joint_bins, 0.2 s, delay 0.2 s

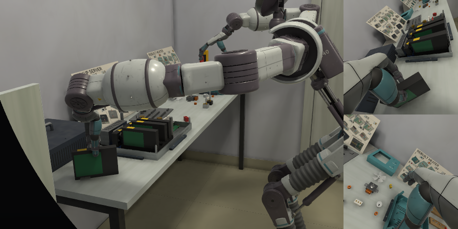R joints 61 105 -23 127 82 -55 38, 581 -464 1014, 0 0 -100, 100 0 0, 119, tips 21 -28 143, 30 144 145, 6 145 145. L joints 138 83 -112 69 130 -71 -75, 652 717 881, 0 0 -100, -60 80 0, 22, tips 22 -36 153, 30 -78 154, 6 -79 154. Torso joints 338. Base. Camera -32 1628 1325, 38 -88 -29, -92 -39 -4

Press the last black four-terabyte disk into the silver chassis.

128 128 128 128 128 128 128 255 128 128 128 128 128 128 128 128 128 129 128 129 128 127 127 129 10 127 132 131 128 125 129 128 127 128 128 128 128 128
